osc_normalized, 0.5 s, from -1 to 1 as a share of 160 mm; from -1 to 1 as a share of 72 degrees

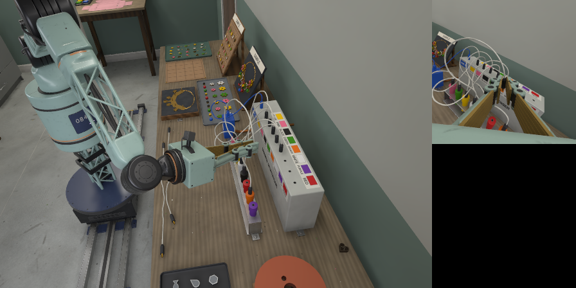R 1079 86 258, 31 92 -25, 95 -26 19, 11. Camera 1434 -450 844, -51 55 -66, 77 63 -7

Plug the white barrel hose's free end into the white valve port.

[0.415, 0.282, -0.116, 0.113, 0.090, -0.052, 1.00]
